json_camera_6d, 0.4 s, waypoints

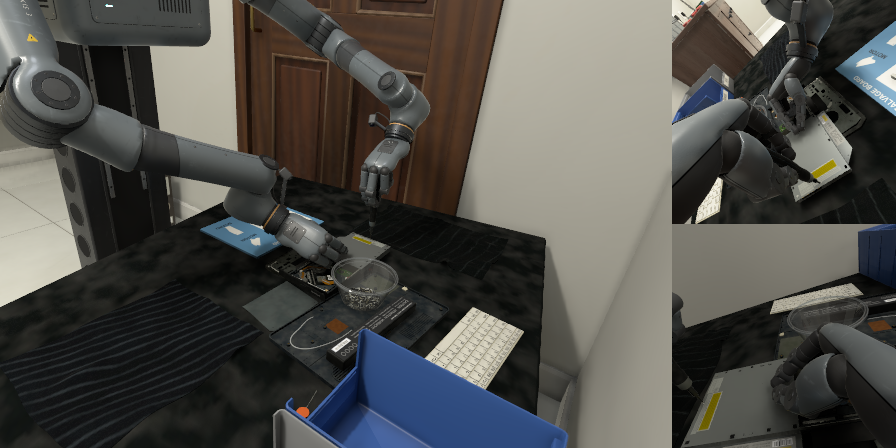R 6 57 861, 59 41 70, 58 39 -72, 0, tips 17 42 123, 24 54 125, 6 44 71, -13 41 63. L 85 -56 905, -4 91 41, 55 -32 77, 8, tips 16 -34 123, 25 -58 124, 6 -59 124, -14 -43 56. Base. Camera 960, 7 -90 -44
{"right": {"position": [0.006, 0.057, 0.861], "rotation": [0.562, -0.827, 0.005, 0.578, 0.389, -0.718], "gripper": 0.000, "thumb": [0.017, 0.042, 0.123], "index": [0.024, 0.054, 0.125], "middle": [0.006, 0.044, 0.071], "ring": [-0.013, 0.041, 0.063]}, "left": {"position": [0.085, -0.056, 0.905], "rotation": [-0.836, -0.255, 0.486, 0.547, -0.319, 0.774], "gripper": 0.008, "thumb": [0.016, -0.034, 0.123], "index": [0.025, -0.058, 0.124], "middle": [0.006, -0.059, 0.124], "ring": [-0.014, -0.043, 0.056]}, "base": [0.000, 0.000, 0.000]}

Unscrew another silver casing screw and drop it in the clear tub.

{"right": {"position": [0.006, 0.058, 0.861], "rotation": [0.563, -0.826, 0.006, 0.578, 0.389, -0.718], "gripper": 0.000, "thumb": [0.016, 0.043, 0.122], "index": [0.024, 0.052, 0.125], "middle": [0.006, 0.044, 0.072], "ring": [-0.013, 0.041, 0.063]}, "left": {"position": [0.085, -0.054, 0.904], "rotation": [-0.989, 0.049, -0.136, -0.144, -0.435, 0.889], "gripper": 0.000, "thumb": [0.020, -0.070, 0.105], "index": [0.023, -0.040, 0.116], "middle": [0.006, -0.040, 0.113], "ring": [-0.013, -0.042, 0.057]}, "base": [0.000, 0.000, 0.000]}
